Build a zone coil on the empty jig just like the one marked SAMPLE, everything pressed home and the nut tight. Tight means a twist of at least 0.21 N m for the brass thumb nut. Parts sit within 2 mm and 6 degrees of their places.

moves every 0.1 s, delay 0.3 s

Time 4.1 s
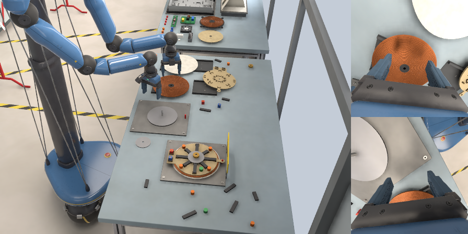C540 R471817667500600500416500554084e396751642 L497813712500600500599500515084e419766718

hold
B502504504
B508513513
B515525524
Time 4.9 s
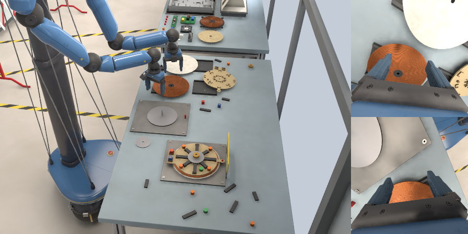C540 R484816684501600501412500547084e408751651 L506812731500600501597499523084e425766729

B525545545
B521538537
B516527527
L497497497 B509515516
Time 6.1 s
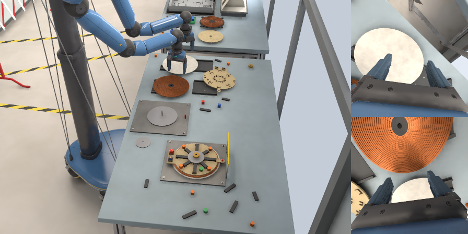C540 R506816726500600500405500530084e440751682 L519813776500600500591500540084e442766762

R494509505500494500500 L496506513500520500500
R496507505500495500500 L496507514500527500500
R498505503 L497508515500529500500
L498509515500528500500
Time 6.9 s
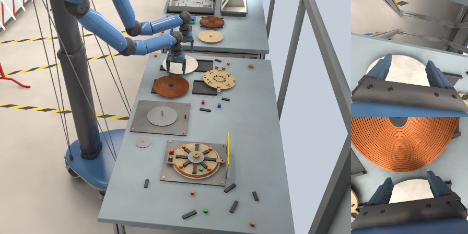C540 R505821729500600500402500521084e440750684 L518819787499600500599501484084e441766764

hold
hold
hold
hold
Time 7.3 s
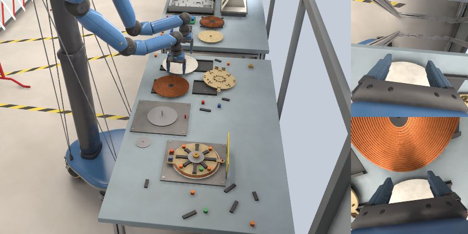C540 R505821729500600500402500521084e440750684 L518821788500600500598500480084e441766765

R500504501 L500505500
R500509502 L499510500
R500510502 L499511500
R500509501 L500509500
R500506501 L500505499
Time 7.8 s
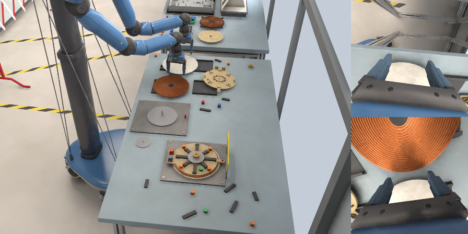C540 R505823729500600500402500521084e440750684 L517823788500600500598500480084e441766765

R501502502 L499501498
R501499503 L499500497
R501499504 L499500496
R501499505 L499500495
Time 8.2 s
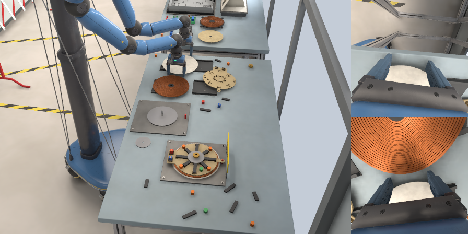C540 R505826730500600500402500521084e441749685 L517826788500600500598500480084e441766765

R502499507 L497500493500501500500
hold
hold
hold
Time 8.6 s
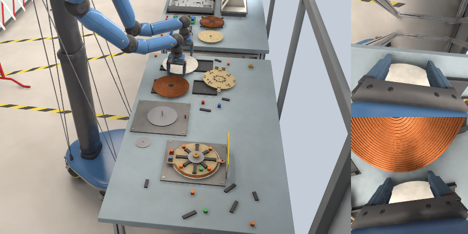C540 R505826731499600499402499520085e443747687 L518825787501600501598500480085e440766764

R502487503502502498500 L496490492
R501476499 L495479487
R499473487 L492477475
R496477474 L490481463
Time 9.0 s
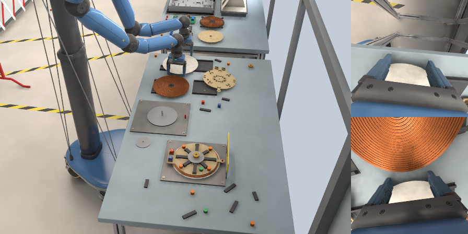C540 R505824730498600498402499520085e442748686 L518823786501600502598499480085e440766764

R495485467 L488489455
R495492464 L488496452
R495496463 L488499452
R494497464 L488501452
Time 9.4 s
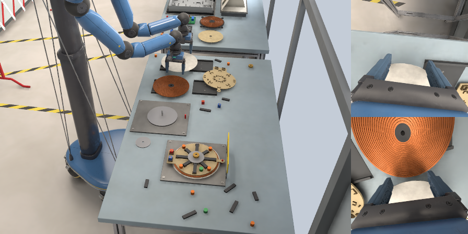C540 R502816718499600498402499520085e435756677 L515815774501600503598499480085e436767760

R494498464 L488501452
R494498463 L488501452
R494498463 L488501451
R494497463 L488500452
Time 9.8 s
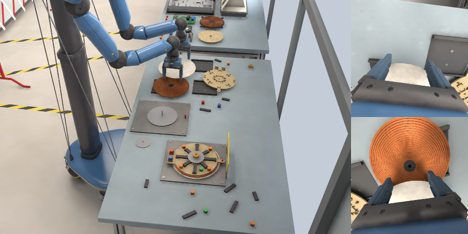C540 R498815698499600498402499520085e427762667 L511815753501600503598500480085e432768757

R494498463 L489500452
R495498463 L489500451
R494498463 L489500451
R494498463 L489500452
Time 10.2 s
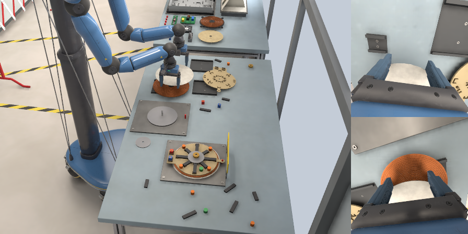C540 R495815679499600499402499520085e419765660 L508815735501600503598500480085e431768754

R494499463 L489500451
R494499463 L489499451
R494498463 L489499451
R494498463 L489499451
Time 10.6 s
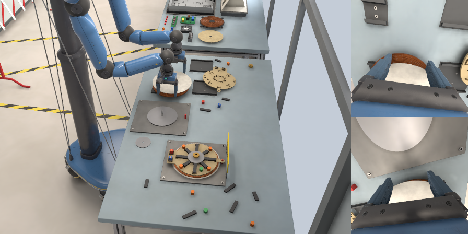C540 R491815660499600499402499520085e413767654 L504815716501600503598500480085e432768751

R494499462 L489499451
R494499462 L489499451
R494499462 L489499451
R493499462 L489499451
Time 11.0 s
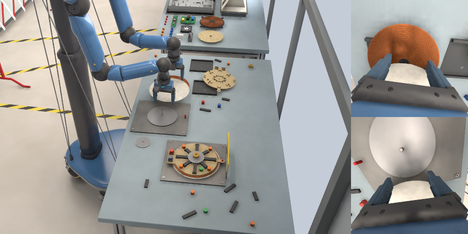C540 R488815642499600499402500519085e410768651 L501815698501600503598500480085e436766744

R493499462 L489498451
R493499462 L489498451
R493500462 L489498450
R494500464 L489498452
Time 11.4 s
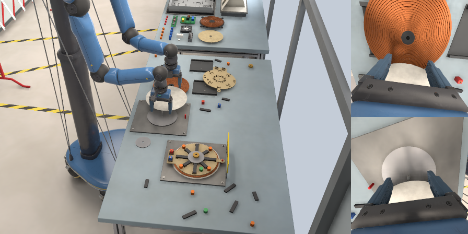C540 R485815626499600499402500519085e409768648 L497816682501600503598500480085e440764736

R495499470 L491498458
R496499478 L492498467
R499500491 L494497479
R501499501
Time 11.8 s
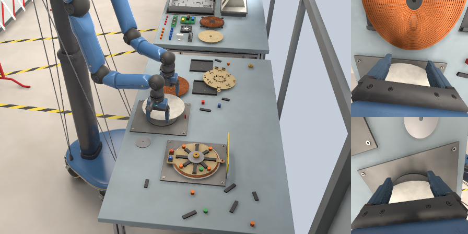C540 R481815608499600499402500519085e411767644 L494816664501600503598500480085e444759725

R502499505
hold
L498498493
hold
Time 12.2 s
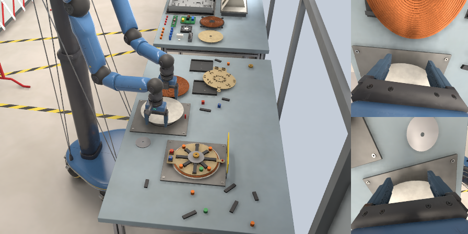C540 R481815605499600499402500519085e411767643 L493816660501600503598500480085e444758722

R502500504
R501501504 L497499492
R501502504 L497501493
R502504505 L497503493
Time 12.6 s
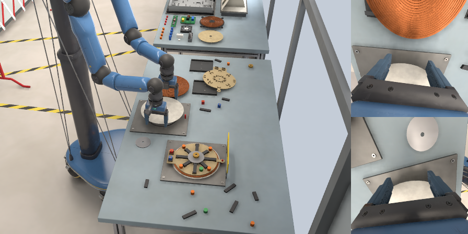C540 R481815604499600498402500520085e411767643 L493816660501600503598500480085e444758722

R502507505 L497506494
R502511505 L498509494
R502514505 L498512494
R502516505 L497514494
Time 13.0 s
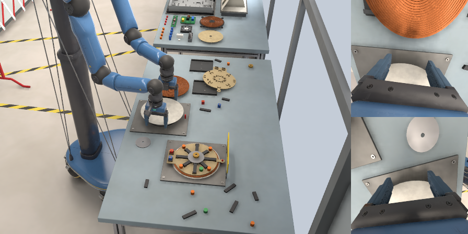C540 R480818604499600498402500520085e411767643 L493818660500600502598500480085e445758722

R502514505 L497513494
R502510506 L498509494
R502506506 L498504494
hold
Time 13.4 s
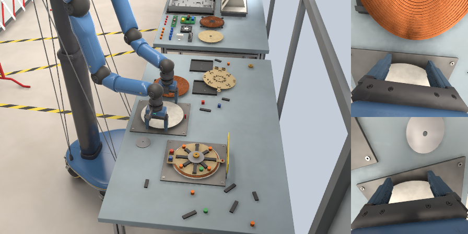C540 R481824604499600499402500520085e411767643 L493824660500600502598500480085e445757722

hold
R502501505
hold
R501501504 L498501495
R501501501 L498500498
R500500497 L499500502
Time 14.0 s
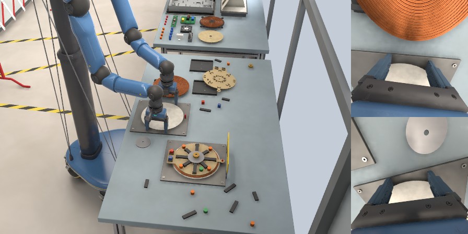C540 R481825604500600498402500520085e411767643 L493825660501600502598500480085e445757722

R499500494 L500500506
R499500494 L501500506
R499500497 L501500503
hold
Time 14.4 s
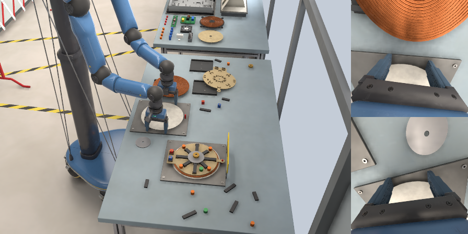C540 R480825602500600500402500521084e411767643 L493825661500600501598500479084e444758724

hold
hold
R500486501 L500489504
R501475507 L501479510
R505478526 L504479527
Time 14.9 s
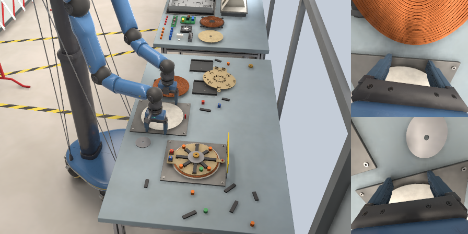C540 R480825602500600500402500521084e411767642 L494825662500600500598500479084e444759724

R508488547 L507485544
R509495558 L508492554
R510498560 L509498556
R510500560 L509500556
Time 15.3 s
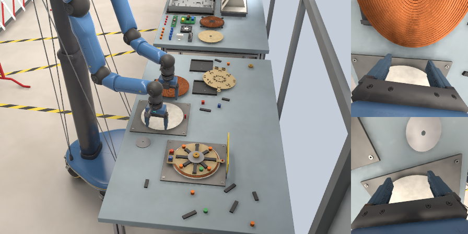C540 R482817609500600500402500521084e410768645 L495818670500600500598500479084e441762732

R510501559 L509501556
R511500559 L509501555
R511500559 L509500555
R510500559 L509501555
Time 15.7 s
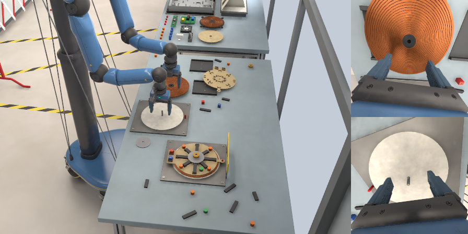C540 R486817636500600499402500521084e408768650 L498816694500600500598500479084e435767745

R509501556 L509503552
R508506542 L506507539
R505510525 L504509523
R502508511 L502506510
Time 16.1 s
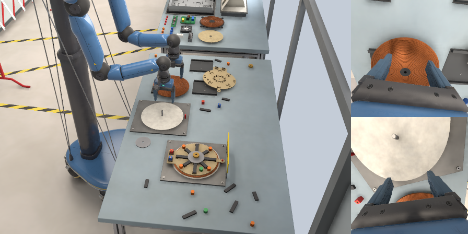C540 R490817664500600499402500521084e412767654 L503817721500600500598500479084e430768752

L501502502
hold
hold
R500504501 L499504500
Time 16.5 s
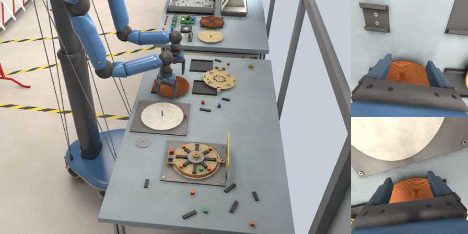C540 R492820671500600500402500521084e413767656 L504820727500600500598500479084e429768754

R500509501 L499509500
R500511501 L500511500
R500509500 L500509499
R500505500 L500505498
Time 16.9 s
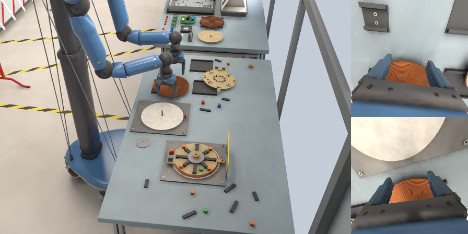C540 R492821671500600500402500521084e413767656 L503821727500600500598500479084e428768754

R500501502 L500501498
R501500504 L499499497
R501500504 L498500496
R501500505 L498500495
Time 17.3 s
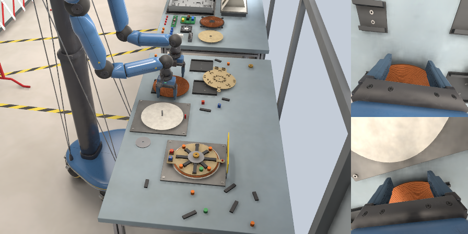C540 R492824672500600500402500521084e413767656 L504824727500600500598500479084e428768754

R503499507 L498500493
L497500493
R504499506
hold
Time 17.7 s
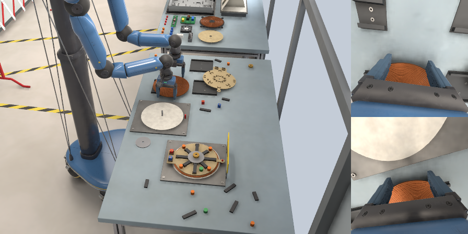C540 R491825673499600499402499520085e414767656 L504824726501600501598500481085e429768753

hold
R503488504 L496489492
R503477499 L496478488
R501473488 L494475476
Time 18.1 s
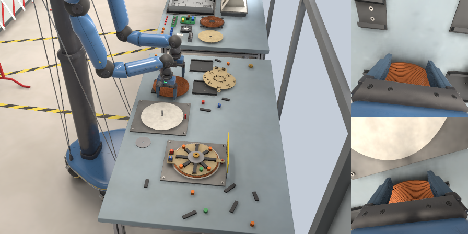C540 R491825673499600498402499519085e414767657 L504824726501600502598499481085e429768753

R498477477 L492478465
R497484469 L490485458
R497491466 L490492454
R497496465 L490497453
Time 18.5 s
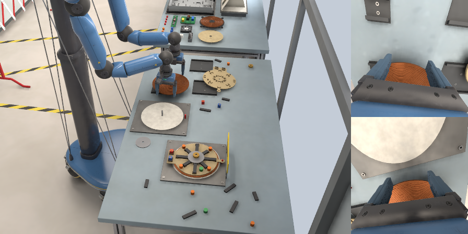C540 R490816666499600498402499520085e412767655 L502815719501600503598500481085e431768751

R497497465 L491498453
R497498465 L490499453
R496498465 L490498453
R496498464 L490498452
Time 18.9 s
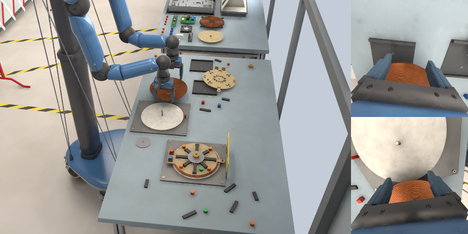C540 R487814646499600499402499519085e409768652 L499814699501600503598500481085e435767745

R496498464 L490498452
R496498464 L490498452
R496498464 L490497452
R495499464 L490497452
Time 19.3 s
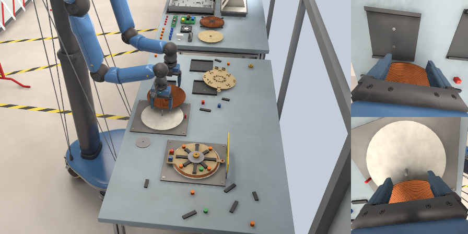C540 R485814628499600499402499519085e408768649 L497814681501600503598500481085e439764737

R495499465 L490497453
R497498472 L491497460
R498498480 L492497468
R500499492 L494497480
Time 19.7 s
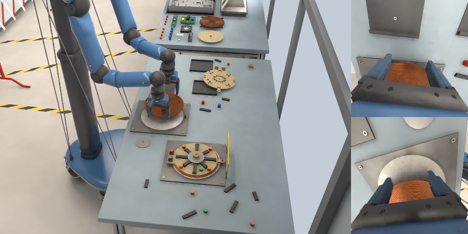C540 R482814613499600499402500519085e410768645 L494814666501600503598500481085e443759726

hold
hold
R501499505 L496498493
R501500504 L495500492
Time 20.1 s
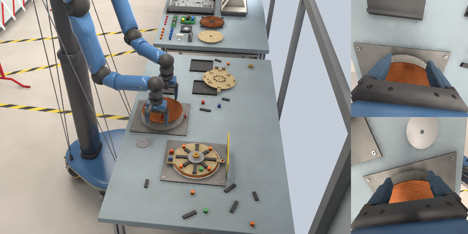C540 R481814606499600499402500519085e411767643 L493814659501600503598500481085e445757721

hold
R502501504 L496499492
R502502505 L496501493
R502504505 L496503493
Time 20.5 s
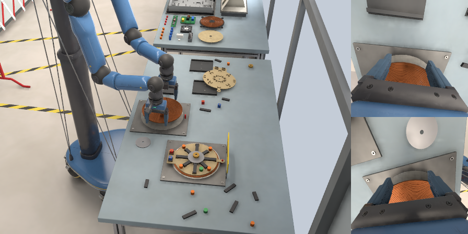C540 R481814606499600498402500519085e411767644 L493815659501600503598500481085e445757721

R502508506 L496506494
R502511505 L497509493
R502513505 L497512493
R502513505 L497512493
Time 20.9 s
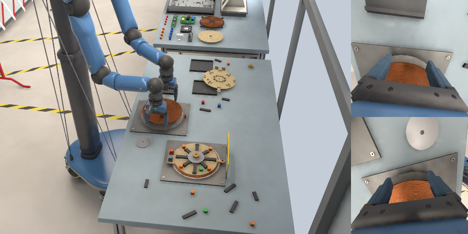C540 R481817606499600498402500519085e411767644 L493817659501600503598500481085e445757721

R502511505 L496509493
R502507505 L496505493
R502503506 L497501494
hold
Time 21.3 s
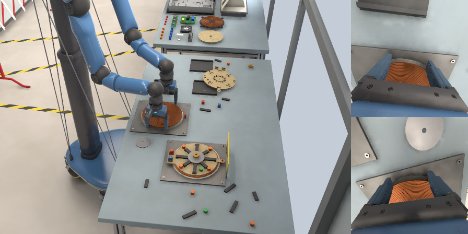C540 R481823606499600498402500519085e410767644 L493823658500600503598500481085e445757721

hold
R503500505
hold
hold
R502499502 L497500496
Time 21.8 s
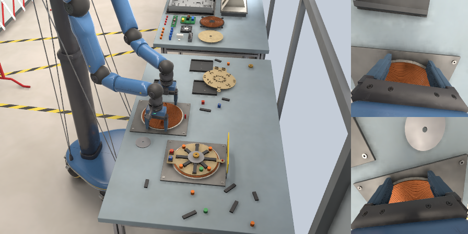C540 R481824606499600498402500519085e410767644 L493823659501600502598500481085e445757721

R501499499 L498500500
R500499496 L499500504
R499499493 L500500506
L500500505
hold
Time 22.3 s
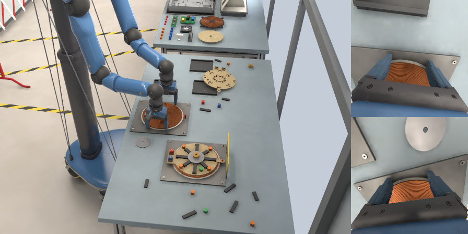C540 R481823605500600500402500520084e411767643 L493823659500600501598500480084e444758722

hold
hold
R497488499 L501488502
R492476499500502500500 L503478507500500500503
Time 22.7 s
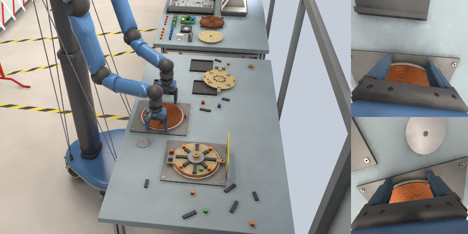C540 R481823603500600500402500521084e411767643 L493824660500600500598500479084e444758723

R477474499500505500500 L509481523500499500500
R464478499500507500500 L514489541500499500505
R465488500500506500500 L518494551500498500500
R475498500500504501500 L519497553500496500500
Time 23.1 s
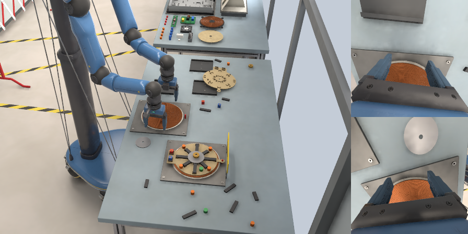C540 R474814603500600500403500526084e408768644 L496817667500600500598500480089e443760727

R487502500 L520499553500496500500
L521500552501496500505
R500501499500500500500 L521500552501495500500
L520500552501495500500
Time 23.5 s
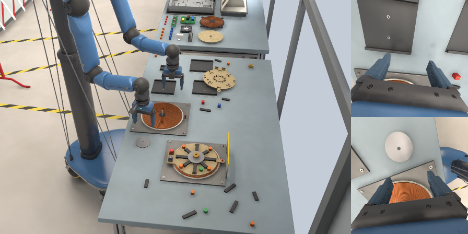C540 R465813603500600500405500531084e401769648 L504815691500600499599500485094e441764738

L519499553500495500500
L519499553500495500500
L520499553501495500500
L520498553501495500500
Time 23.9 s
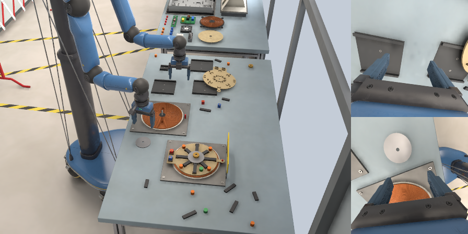C540 R465813602500600500405500531084e400769648 L512815714500600499600500492094e440766746

L520498552501496500500
L521499552501496499500
L521499552501495499500
L520499553501495500500
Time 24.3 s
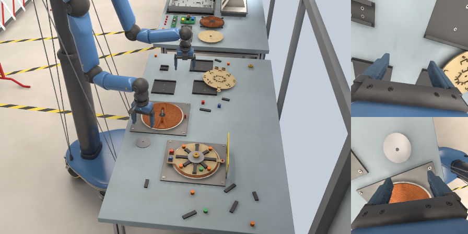C540 R465813602500600500405500531084e400769648 L520814735499600499600501498094e443765752

L520498553501496500500
L520498552500496500500
L520499551500497500500
L519500548501498500500
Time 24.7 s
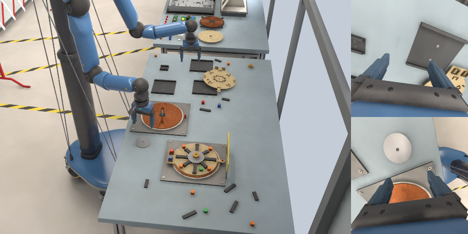C540 R465813602500600500405500531084e400769648 L528814758500600500600500505094e449763758

L513504534
L508509519
L503507508
hold
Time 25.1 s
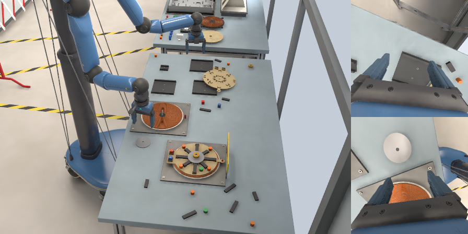C540 R465813603500600500405500531084e400769648 L536815779499600500600501509094e458760764

hold
hold
hold
hold
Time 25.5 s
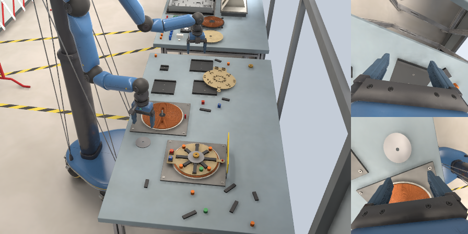C540 R465813602500600500405500531084e400769648 L537817780499600500600501509094e458759765

B501498498
B506494494
B514488488
L501500498 B521482481
B526477476
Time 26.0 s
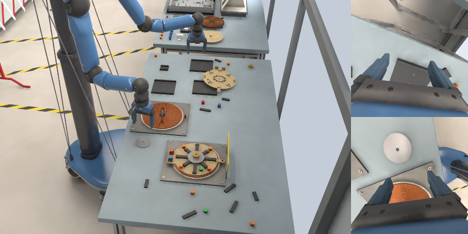C540 R464813602500600500405500531084e401769646 L537817779500600500600500508094e460759763

B529474473
B531473471
B532473471
B530474473
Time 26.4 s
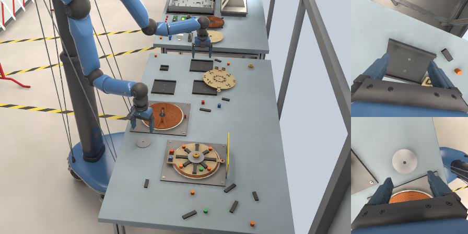C540 R465813587500600500407500537084e405769634 L549817759500600500600500502094e471759746

B526477476
B521482480
B515487485
B508493492
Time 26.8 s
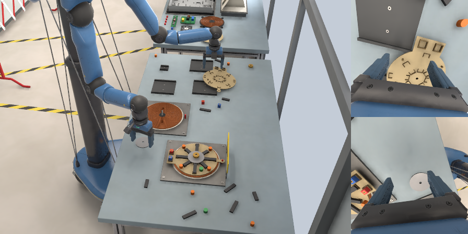C540 R465813565500600500411500545084e409769619 L563817730499600500600501493094e484759725

hold
hold
hold
hold
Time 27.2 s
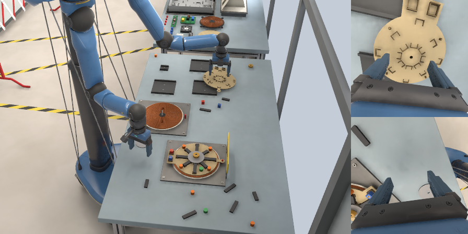C540 R464814556500600501412500548084e409769614 L568817717499600501599501490094e488759718

R501501498
hold
hold
hold
